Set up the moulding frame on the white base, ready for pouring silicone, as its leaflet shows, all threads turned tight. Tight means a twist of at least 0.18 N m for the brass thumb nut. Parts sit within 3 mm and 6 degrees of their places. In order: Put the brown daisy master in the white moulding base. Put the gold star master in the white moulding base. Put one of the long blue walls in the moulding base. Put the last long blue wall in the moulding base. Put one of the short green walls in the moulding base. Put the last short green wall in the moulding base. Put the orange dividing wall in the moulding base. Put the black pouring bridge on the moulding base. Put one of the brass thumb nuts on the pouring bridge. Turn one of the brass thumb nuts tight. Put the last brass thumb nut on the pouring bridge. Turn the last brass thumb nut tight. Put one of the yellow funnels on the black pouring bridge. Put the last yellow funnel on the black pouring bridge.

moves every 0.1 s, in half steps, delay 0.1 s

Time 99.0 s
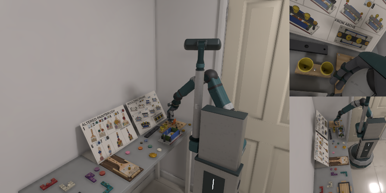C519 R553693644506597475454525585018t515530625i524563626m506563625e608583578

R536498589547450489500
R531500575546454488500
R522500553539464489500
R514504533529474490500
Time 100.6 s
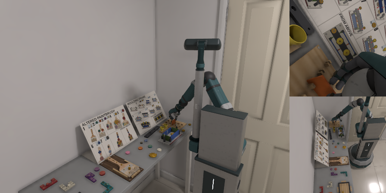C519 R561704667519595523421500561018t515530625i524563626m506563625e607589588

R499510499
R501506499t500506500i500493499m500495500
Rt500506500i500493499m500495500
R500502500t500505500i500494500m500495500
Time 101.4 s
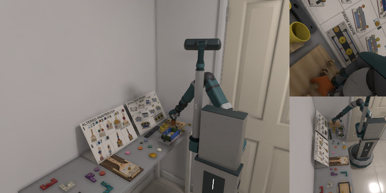C519 R561705667519595523421500561001t514537625i524552626m507554625e607589588

R500464497
R496458487499494496500t501510497
R490460471500484489500
R482460448501468480500
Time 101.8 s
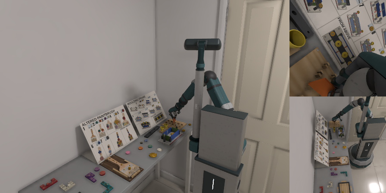C519 R560698664521595524418503557000t513538625i523550626m507555625e609585583

R476456427500456473500t503509497i500499499
R471460410499448469500
R469470398500440467500
R466484395500436467500
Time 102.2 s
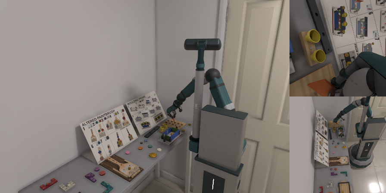C519 R555689647529589535405522523000t513538625i524550626m507555625e611579571

R466494392500436470500
R466498392500436470500
R468500391500434473500
R469500392501434475500
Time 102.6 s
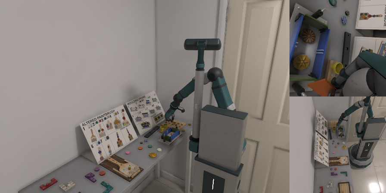C519 R549688625527582550412543478000t513538625i524550626m507555625e611576563

R469500398500436476500
R474500413500442479500
R479500433501452483500
R488504460499460484500
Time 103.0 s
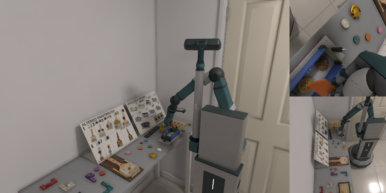C519 R544688608516578561437555446000t513538625i524550626m507555625e610575557

R494510481501468486500t504510497i500500499
R496522493500482492500
R499530496499494496500
R500520497
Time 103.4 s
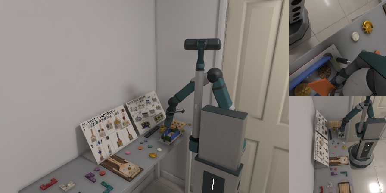C519 R543692605512577563450559437000t514538625i524550626m507555625e607577558

hold
R501500499
hold
R500500500500502503500
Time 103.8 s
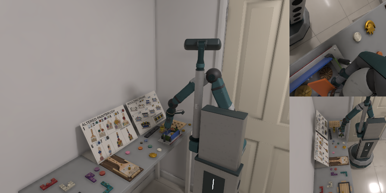C519 R543693605512577563450559437000t514538625i524550626m507555625e606577559

R497502500498516507500
R496504498497530511500
R496508498497522508500
R499512499
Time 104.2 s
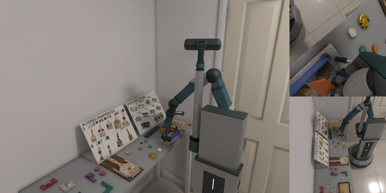C519 R542694605516579560438555444000t514538625i524550626m507555625e606577559

R500512497
R501510499t503507499i501502501
R501510499t501502499i500500501m500499499
R500510500t500499500i500501500m500501500
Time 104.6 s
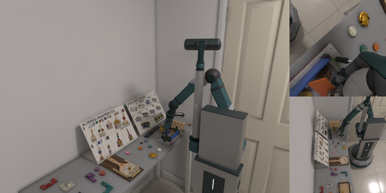C519 R543696605516579560438555444001t514538625i524552626m507555625e605578560

Rt500496500i500502500m500503500
R501500501t500495500i500504501m500505500
Rt501494500i499509500m500506500
R503496503t501498499m500502500
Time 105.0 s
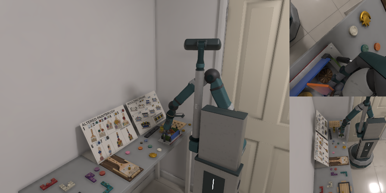C519 R543697605516579560438555444011t514533625i524556627m507560625e604578560

R505496506500500500500t501500500i500505499
R508494509i500501499
R509494510
R508496512500500500500t500501500
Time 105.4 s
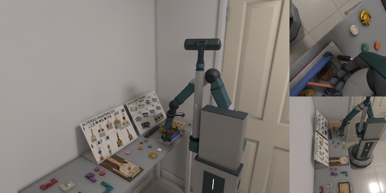C519 R544696607517578560438556445013t515532625i523560625m507560625e605577560

R507500510
R507502507500500500500
R507504507
R507508507
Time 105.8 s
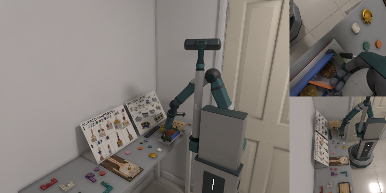C519 R545696608517578560438556445012t515533625i523560625m507560625e606577561

R505512506500500500500
R504514504
R503518503m500502501
R504524502
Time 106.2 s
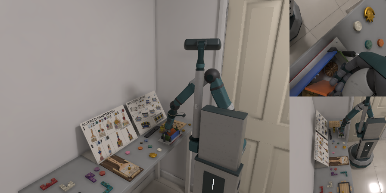C519 R546699609517578560438556445012t514533625i523560625m507559625e604578562

hold
Rm500505503
R503506500m500507504
Rm501508504
R503504500500498500500m501509504
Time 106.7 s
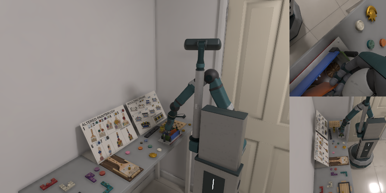C519 R546700609517578561438556445010t515533625i523560625m506555623e603579562

R503500500502488496500m501511505
R503496500505476493500m501511505
R503496500505470493500m501511505
R503498500505470493500
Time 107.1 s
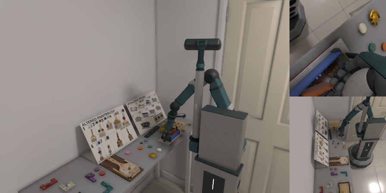C519 R546699609511576564446559440012t515533625i523561625m506560625e604578561

R503500500505472493500i500499500
R503500500503472492500m500501500
R503498500502474490500t501500500i500499500m500500499
R503498500502474490500m500499499
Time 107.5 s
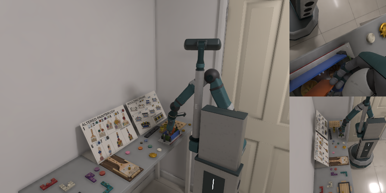C519 R546699609502574568464563432015t515533625i524561626m507565627e604578561

R503498500499476490500m500498499
R503498500498478489500m500496499
R501500501496478487500m500496499
R501500501496480487500
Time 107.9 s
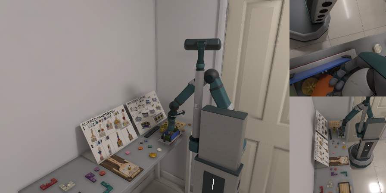C519 R546699609495574567482565426013t515533625i524560625m507562626e603579562

R500500500498488491500
R500500500
hold
R500500500501500501500
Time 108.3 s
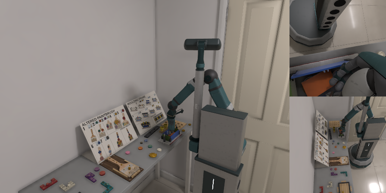C519 R546699609494576565491565424013t515533625i524560625m507561626e602579563

hold
hold
R503494500500514503500
R503488500500528508500
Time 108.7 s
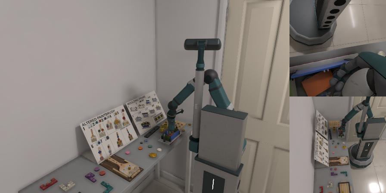C519 R546699609494575566489565425013t515533625i524560625m507561626e603579562

R506484500501544513500
R508480500499558517500
R508480500496564520500
R508484500495566521500
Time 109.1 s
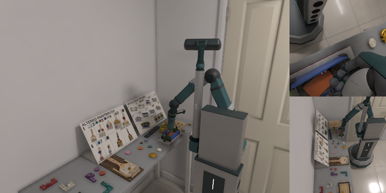C519 R548695609510576564456561434013t515533625i524560625m507561626e607577560

R508490500495566524500
R507496502495564524500
R510500502492564524500
R508502503490562525500
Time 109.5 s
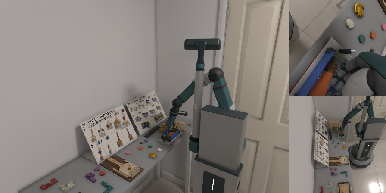C519 R550694609526582552421548463013t515533625i524560625m507561626e611575559

R511500503490562525500
R511500503489562526500
R511500503489562529500
R514500503489562529500
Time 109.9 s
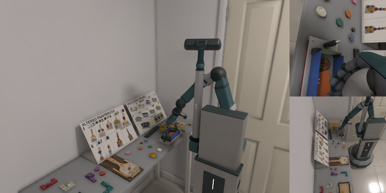C519 R552694609529590531405530502013t515533625i524560625m507561626e615574557

R515500505487562531500
R515502505486560532500
R515502505486558532500
R515502505485554530500
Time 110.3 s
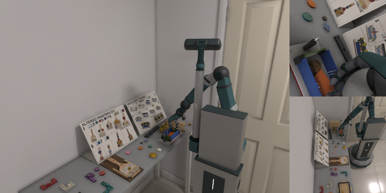C519 R555695609516598511411510544013t515533625i524560625m507561626e618573556

R514500503488544525500
R511500503491532519500
R507502502497516511500
R503502500
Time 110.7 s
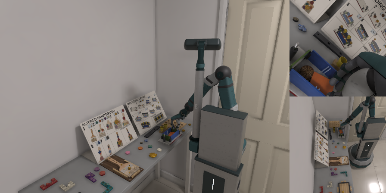C519 R556695609501600500425501567013t515533625i524560625m507561626e620573555

R500500500500500500500
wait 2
Rt499495501i500507502m499497497
Rt499482502i498522503m498486485
Rt500467501i498533501m499482467
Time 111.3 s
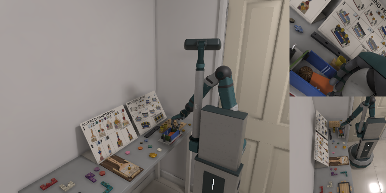C519 R557695609500600500427500568016t515530625i524565627m506558623e620573555

Rt501465499i495535497m501489459
Rt501472496i495524495m501499468
Ri494511496m501501483
hold
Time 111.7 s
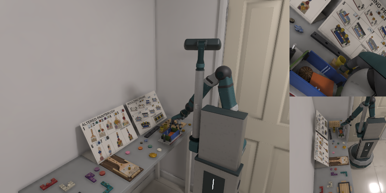C519 R557695609500600500427500568066t516492624i518602625m506544578e620573555

hold
R501502499t499501500i499500500m500500499
R501508499t500510501i500496500
R500516500
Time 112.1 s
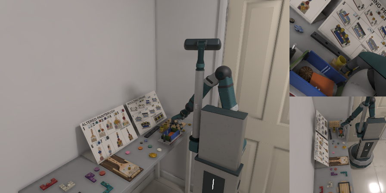C519 R557695609500600500427500568069t515489623i515601625m506543575e620573555

R500522500t500508501i500496500
R500524500
R501524499t500507501i500494501m500500498
R500522500t500503500i500498500m500500499
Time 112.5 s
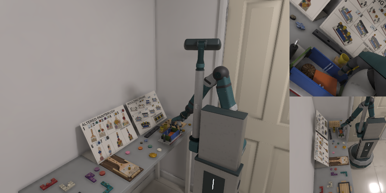C519 R557700609500600500427500568055t515499625i515596626m506544574e616574559

R500520500t500505501i500495501m500500498
R501518501t500497499i500502499m500500501
R501512501
R500504500t500496499
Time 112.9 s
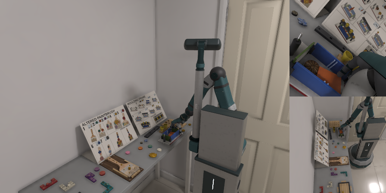C519 R557704609500600500427500568051t516502625i515592626m506544573e613576562

Ri500501500
hold
hold
R500506500
R500514500499500499500
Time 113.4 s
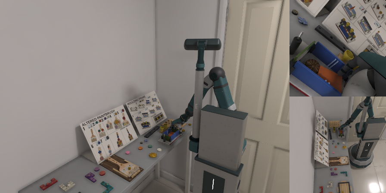C519 R557705609500600500427500568055t515500624i515594625m506544574e612576562

R500518500
R500514500499500499500
R503508494497500497500
R506502492496500496500
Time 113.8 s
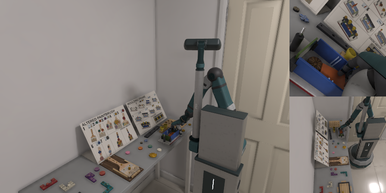C519 R557708609501600499427501568055t515500624i515594625m506544574e610577564

R507502490496500496500
R509500489496500496500
R509500489496500496500i501497500
R507500490496500496500i501496500
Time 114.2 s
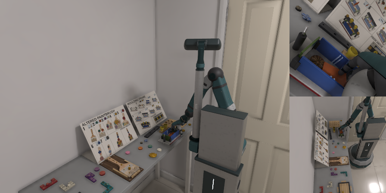C519 R558707607503600497427505568056t515500624i515597625m506544574e612576563

R502496496497498497500i500496501
R494492500500498500500i500496501
R486494505504498504500i500498500
R481500509507498507500i500501500
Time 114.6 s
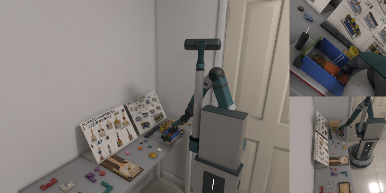C519 R558706607504600496426505567054t515500624i515592626m506544574e612576562

R480506508508498509500
R483504505508498509500
R491502502
hold
